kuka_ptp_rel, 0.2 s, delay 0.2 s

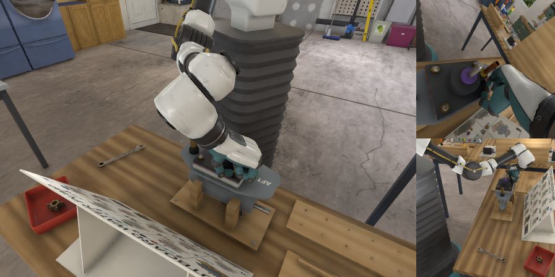R joints 37 34 62 65 -98 -79, 502 -412 191, 0 0 -100, 33 95 0, 4, tips 18 34 107, 18 62 107, 6 43 71, -10 40 63, -21 40 56. Torso joints 450. Base. Camera 781 -631 562, -70 38 -61, 47 88 1

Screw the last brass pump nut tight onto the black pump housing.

PTP_REL {A1 -0.80, A2 0.38, A3 1.40, A4 0.61, A5 0.42, A6 1.62}
GRIP(0.0)
SET_thumb({thumb_x 0.8, thumb_y 4.8, thumb_z -3.4})
SET_index({index_x 0.9, index_y -5.7, index_z -3.3})
SET_middle({middle_x 0.0, middle_y 0.0, middle_z -0.9})
SET_ring({ring_x -0.5, ring_y -1.1, ring_z -0.9})
